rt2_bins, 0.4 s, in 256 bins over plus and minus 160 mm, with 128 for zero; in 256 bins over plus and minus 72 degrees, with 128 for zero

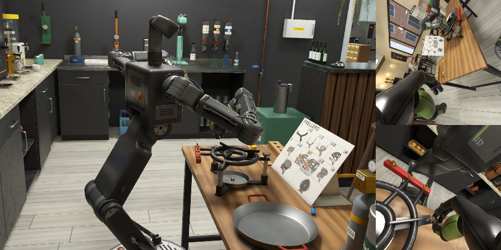R 308 -131 185, 7 3 -100, -82 57 -4, 7, tips 14 37 124, 25 59 125, 6 57 125, -10 43 56, -22 42 51. L 404 430 310, 42 -3 -91, -14 98 -10, 26, tips 16 -26 125, 24 -67 125, 6 -67 125, -10 -40 66, -21 -39 60. Base. Camera -682 -1525 734, 48 83 -28, 87 -49 5

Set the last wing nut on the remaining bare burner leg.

0 117 128 113 125 133 135 255 128 124 131 128 129 128 128 131 130 128 129 128 128 128 128 128 128 128 128 128 128 185 128 128 128 128 128 128 128 128 128 128 128 128 128 128 128 128 128 128
